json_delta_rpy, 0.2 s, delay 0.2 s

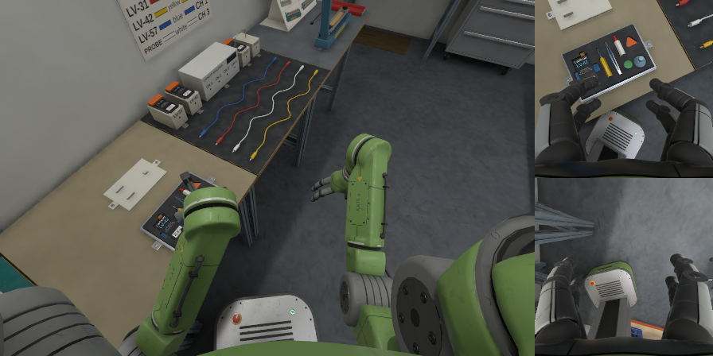R 430 -267 -3, 9 2 -100, -25 -97 -4, 126, tips 18 -74 147, 18 74 147, -18 74 147, -18 -74 147. L 367 127 127, 47 26 -84, 48 -88 -1, 70, tips 18 43 145, 18 -43 145, -18 -43 145, -18 43 145. Base. Camera 101 -8 663, 54 -6 -84, -10 -99 0

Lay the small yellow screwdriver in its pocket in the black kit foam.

{"done": true}
